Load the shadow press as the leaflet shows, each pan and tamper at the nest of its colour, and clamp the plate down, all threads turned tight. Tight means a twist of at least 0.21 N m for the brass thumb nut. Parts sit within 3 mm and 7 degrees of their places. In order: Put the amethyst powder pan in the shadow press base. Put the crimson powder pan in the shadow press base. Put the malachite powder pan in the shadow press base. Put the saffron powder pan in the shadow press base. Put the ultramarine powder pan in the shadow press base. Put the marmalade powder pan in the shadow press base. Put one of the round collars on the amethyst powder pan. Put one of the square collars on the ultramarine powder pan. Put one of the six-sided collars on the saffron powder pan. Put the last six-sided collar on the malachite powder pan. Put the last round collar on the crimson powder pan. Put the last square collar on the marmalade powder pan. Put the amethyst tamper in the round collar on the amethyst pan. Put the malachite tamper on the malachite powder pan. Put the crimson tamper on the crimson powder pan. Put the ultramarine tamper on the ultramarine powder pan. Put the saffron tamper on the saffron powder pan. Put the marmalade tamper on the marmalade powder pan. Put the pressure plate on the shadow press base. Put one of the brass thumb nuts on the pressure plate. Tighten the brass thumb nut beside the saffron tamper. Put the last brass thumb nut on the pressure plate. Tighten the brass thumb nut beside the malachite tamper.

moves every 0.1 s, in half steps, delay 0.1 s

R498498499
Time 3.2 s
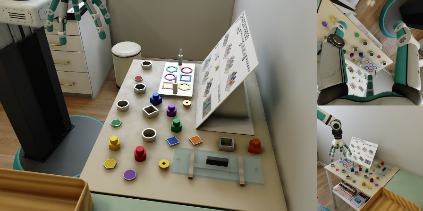C539 R441577438500600500531500595158t500410647i585472647m553573647r447573647l415472647e384463505

B502497499
B508490495
B516481490
B523472485
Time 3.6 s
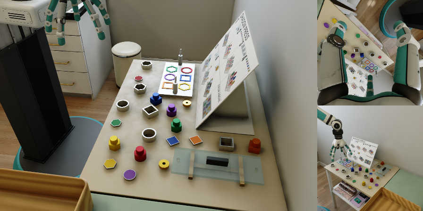C539 R441577435500600499533500595158t500410647i585472647m553573647r447573647l415472647e385463502

B528463481
R502502496 B533457478
B536453476
R500500500 B538451474
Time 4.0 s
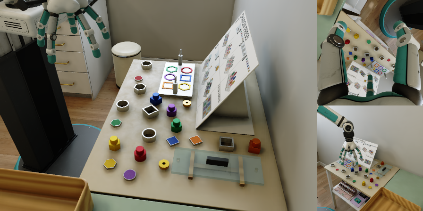C539 R443577405500600500539500592158t500410647i585472647m553573647r447573647l415472647e392463475

B538451474
B537453476
B534456478
B529462480
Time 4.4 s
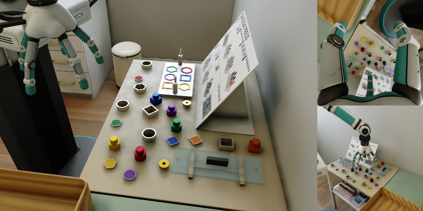C539 R443577376500600500545500589158t500410647i585472647m553573647r447573647l415472647e395463454

B524470483
B518478488
B510487494
hold
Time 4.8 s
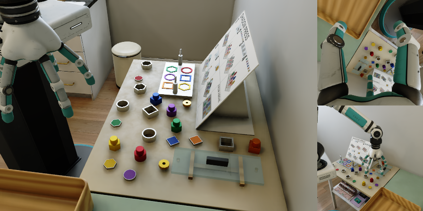C539 R441578357500600500549500587158t500410647i585472647m553573647r447573647l415472647e398463434

hold
hold
hold
hold
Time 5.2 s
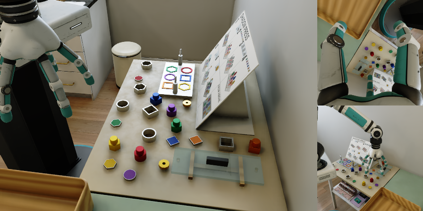C539 R441577358500600500549500587158t500410647i585472647m553573647r447573647l415472647e398463434

hold
hold
hold
R512496504t500503500i497501500m498498500r502498500l503501500
R528498506t500506500i494502500m496495500r504495500l506502500
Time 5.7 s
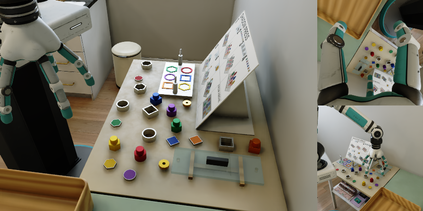C539 R441577358500600500549500587158t500410647i585472647m553573647r447573647l415472647e398463434

R553518511t500509500i491503500m495493500r505493500l509503500
R572542514t500510500i491503500m494492500r506492500l509503500
R581558514t500509500i490503500m494491500r506491500l510503500
R581564514t500507500i490503500m494491500r506491500l510503500
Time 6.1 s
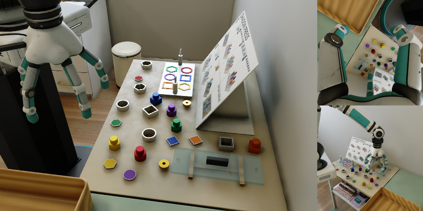C539 R452582360500600500549500587145t500419647i576475647m547566647r453566647l424475647e403464430

R574574515t500506500i490503500m494491500r506491500l510503500
R560584514499502497500t500505500i490504500m494491500r506491500l510504500
R547594510t500506500i490504500m494491500r506491500l510504500
R536598508t500507500i490504500m493491500r507491500l510504500
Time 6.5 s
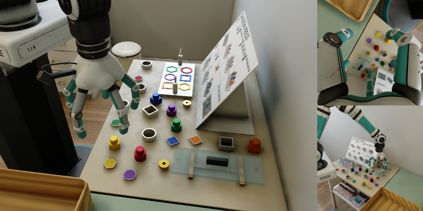C539 R470601364499600500550500587120t500429647i563479647m539554647r461554647l437479647e420472417

R527602505t500508500i489503500m493491500r507491500l511503500
R516604504t500509500i489503500m493491500r507491500l511503500
R508596502t500509500i489503500m493491500r507491500l511503500
R504582500t500509500i489504500m493490500r507490500l511504500
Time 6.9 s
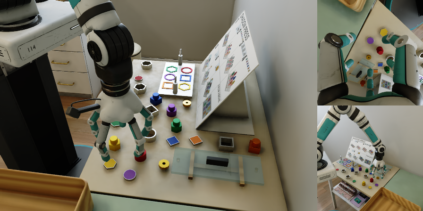C539 R476622365499600500550500587100t500437647i553483647m532545647r468545647l447483647e429480410

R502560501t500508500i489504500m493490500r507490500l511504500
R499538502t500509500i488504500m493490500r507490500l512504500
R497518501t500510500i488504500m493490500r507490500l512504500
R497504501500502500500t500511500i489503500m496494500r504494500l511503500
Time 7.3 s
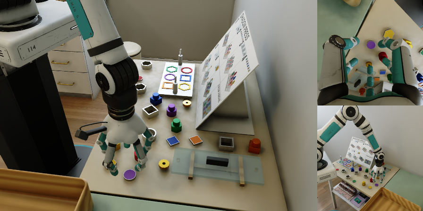C539 R477636365500600500550500587075t500447647i540487647m525534647r475534647l460487647e436488404

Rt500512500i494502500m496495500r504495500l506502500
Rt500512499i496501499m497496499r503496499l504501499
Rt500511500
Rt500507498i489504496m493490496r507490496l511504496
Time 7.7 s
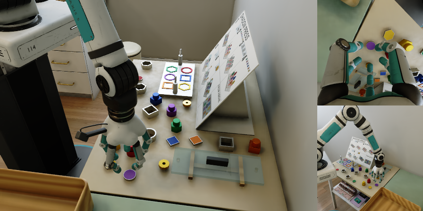C539 R477637365500600500551500586051t500463647i531490647m519526647r481526647l469490647e436489403

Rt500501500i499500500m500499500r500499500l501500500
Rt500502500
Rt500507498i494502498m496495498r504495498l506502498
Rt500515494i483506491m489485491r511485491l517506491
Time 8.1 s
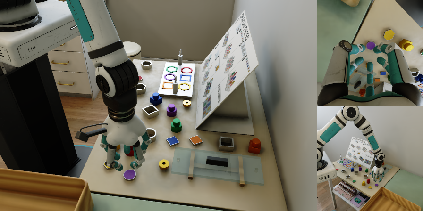C539 R477637365500600500551500586044t500468646i528491646m517523646r483523646l472491646e436488403

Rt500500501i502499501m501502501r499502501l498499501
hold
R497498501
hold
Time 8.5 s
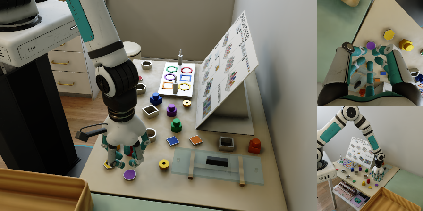C539 R477637365500600500551500586039t500471646i525491646m516521646r484521646l475491646e436488403

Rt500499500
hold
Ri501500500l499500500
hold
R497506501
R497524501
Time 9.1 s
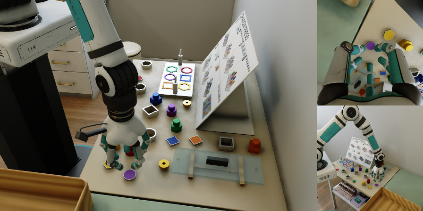C539 R476637365500600500551500586045t500469647i529490647m518524647r482524647l471490647e436489403

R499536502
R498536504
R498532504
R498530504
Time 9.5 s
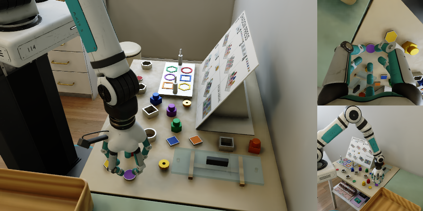C539 R476644365500600500551500586045t500469647i529490647m518524647r482524647l471490647e440494400

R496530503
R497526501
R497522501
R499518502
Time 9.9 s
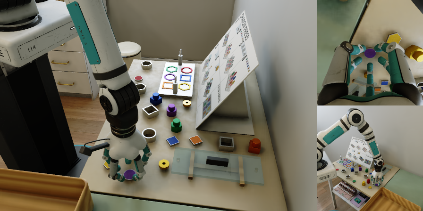C539 R476650366500600500551500586045t500469647i529490647m518524647r482524647l471490647e442497398

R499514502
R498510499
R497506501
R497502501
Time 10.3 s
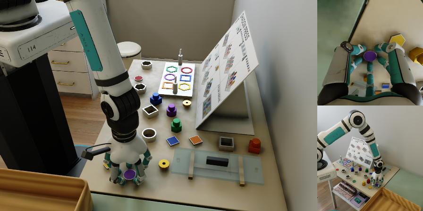C539 R476654366500600500551500586045t500469647i529490647m518524647r482524647l471490647e443500397

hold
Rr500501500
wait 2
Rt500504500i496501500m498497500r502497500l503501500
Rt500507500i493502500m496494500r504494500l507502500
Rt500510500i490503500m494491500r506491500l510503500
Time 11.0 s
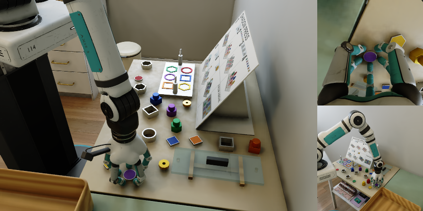C539 R476654366500600500551500586042t500471647i528491647m517524647r483524647l471491647e443500397

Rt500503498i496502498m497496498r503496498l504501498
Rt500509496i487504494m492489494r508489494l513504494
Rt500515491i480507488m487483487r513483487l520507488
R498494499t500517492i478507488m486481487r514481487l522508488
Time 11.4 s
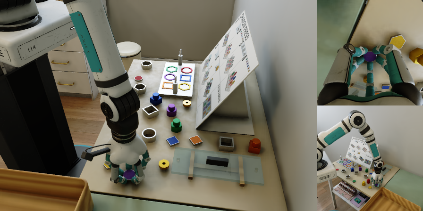C539 R476654366500600500551500586031t500476646i522492646m514519646r486519646l477492646e443500397

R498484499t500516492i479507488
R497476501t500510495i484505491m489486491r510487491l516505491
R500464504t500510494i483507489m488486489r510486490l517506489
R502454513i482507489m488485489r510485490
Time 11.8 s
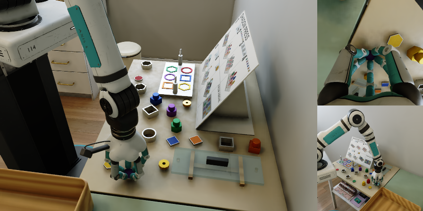C539 R476650366500600500551500586021t500482644i519493645m512515644r489515644l481493645e442498398

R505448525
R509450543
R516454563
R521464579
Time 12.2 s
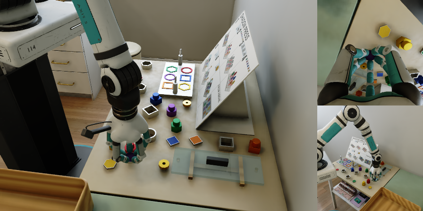C539 R479639375500600500551500586021t500482644i519493645m512515645r489515644l481493645e439488408

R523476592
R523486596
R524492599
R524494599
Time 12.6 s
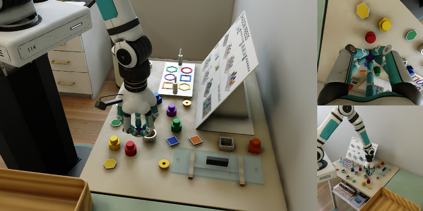C539 R484635397500600499551501586021t500482644i519493645m512515645r489515644l481493645e441483420

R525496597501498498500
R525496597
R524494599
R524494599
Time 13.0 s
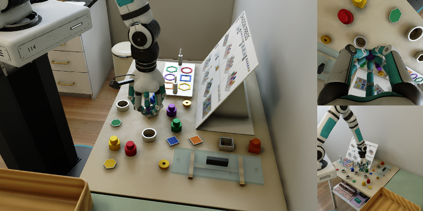C539 R491634419500600499550501586022t500482644i519493645m512515645r489515644l481493645e444481432

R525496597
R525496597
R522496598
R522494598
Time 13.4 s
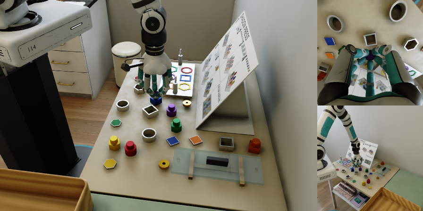C539 R496634441500600499550501586022t500482644i519493645m512515645r489515644l481493645e447482444

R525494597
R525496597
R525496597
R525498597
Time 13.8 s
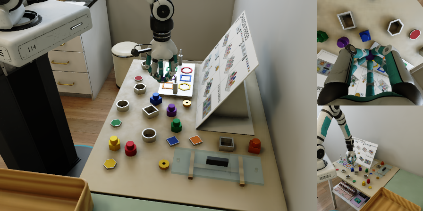C539 R502633461500600499550501586022t500482644i519493645m512515645r489515644l481493645e448483453

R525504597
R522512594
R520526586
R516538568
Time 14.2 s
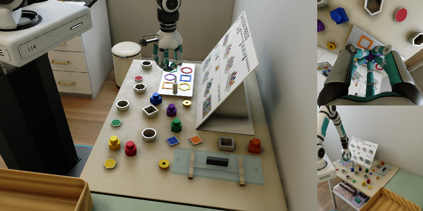C539 R508636484500600499550501586022t500482644i519493645m512515645r489515644l481493645e452490467

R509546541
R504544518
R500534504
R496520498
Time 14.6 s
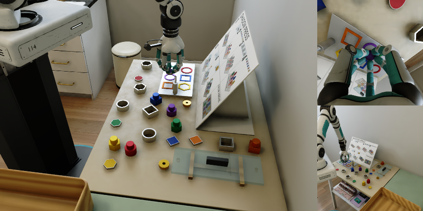C539 R510646490500600500550500586022t500482644i519493645m512515645r489515644l481493645e458497472

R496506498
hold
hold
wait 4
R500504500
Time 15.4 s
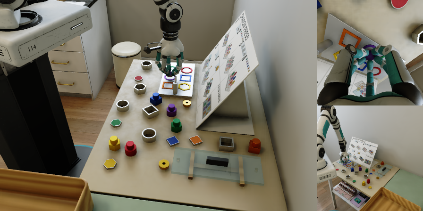C539 R509647490500600500550500586022t500482644i519493645m512515645r489515644l481493645e458498472

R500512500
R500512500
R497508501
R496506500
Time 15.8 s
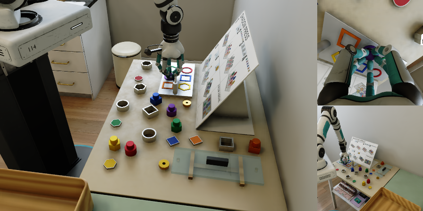C539 R510650491500600500550500586022t500482644i519493645m512515645r489515644l481493645e459500472

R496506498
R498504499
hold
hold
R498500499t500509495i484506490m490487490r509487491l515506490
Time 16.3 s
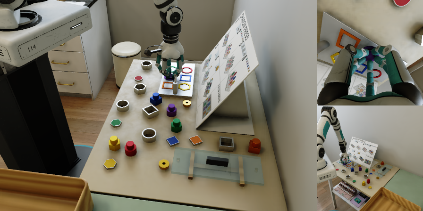C539 R510650491500600500550500587022t500482644i519493645m512515645r489515644l481493645e460500472

R498498499t500500499i494503496m496496496r503496496l506502496
R498496499t500491502i506499500m504506501r496506501l494499501
Rt500488503i510497502m506510502r493510502l490497502
R497494501t500488503i512497502m508512503r492511503l488497502
R496492500i508498502m505507502r495507502l492498502
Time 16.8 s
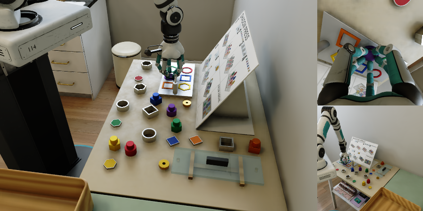C539 R510650491500600500550500586036t500473646i524492645m515520645r485521645l476492645e459500472

R494480499500502500500t500498500i503499501m502503501l497499501
R487466500
R457462500500504500500
R425466500500506500500
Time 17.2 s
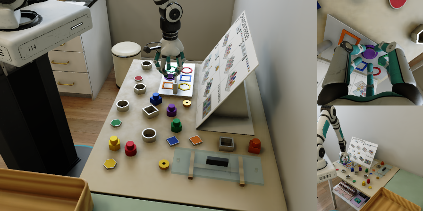C539 R509646491500600500551500586046t500469646i530490647m519525647r482525646l470490647e457497472

R406470502500508500500
R397478501500510500500
R404488501499510502500
R418496501499508502500
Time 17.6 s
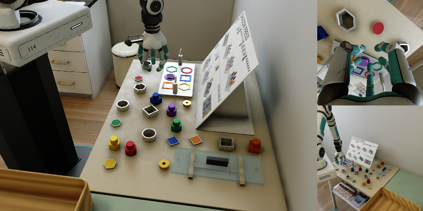C539 R487640491501600500557500582046t500469646i530490647m519525647r482525646l470490647e445485473

R444508502
R469516499502502501500
hold
R496502498
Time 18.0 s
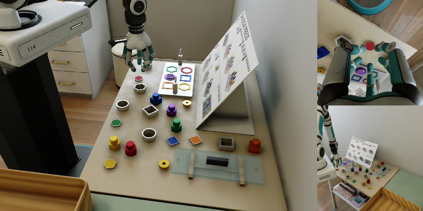C539 R476642491500600500560500580046t500469646i530490647m519525647r482525646l470490647e443484474

hold
hold
R496516498500506500500
R496534498500512500500
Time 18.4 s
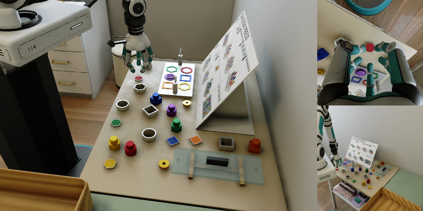C539 R476642491500600500560500580046t500469646i530490647m518525647r482525646l470490647e444485475

R496538498500514500500
R496532498500512500500
R496526498
R496524498500502500500
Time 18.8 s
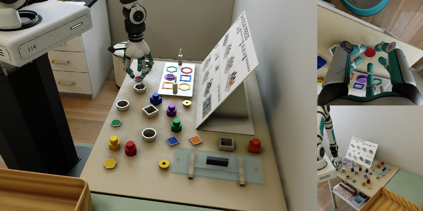C539 R476651491499600500567500574046t500469646i530490647m518525647r482525646l470490647e449491478

R498518499
R498512499
hold
hold
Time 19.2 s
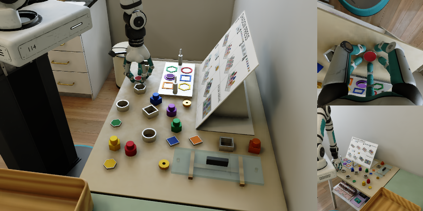C539 R476654491500600500568500574046t500469646i529490647m518525647r482525646l470490647e451493478

hold
Rt500503500i496502500m498497500r502498500l504501500
Rt500506500i493503500m496494500r504495500l507502500
Rt500510500i490504500m494491500r506492500l510503500
Rt500510500i494502500m494491500r506491500l505502500
Rt500505500i494502499m496495499r503496500l506502499
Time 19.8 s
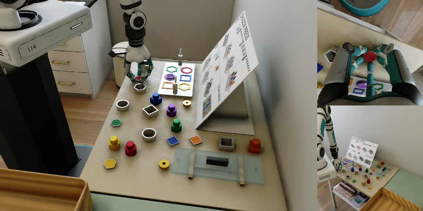C539 R476654491500600500568500574033t500476647i523493647m515520647r485521647l477492647e451493478

Rt500503498i494502497m496495497r503496497l506502497
Rt500509494i485505492m491488492r508489492l515505492
Rt500516490i477507486m486481486r513482486l523508486
R498496499t500517490i476508485m485480485r514480486l524508485
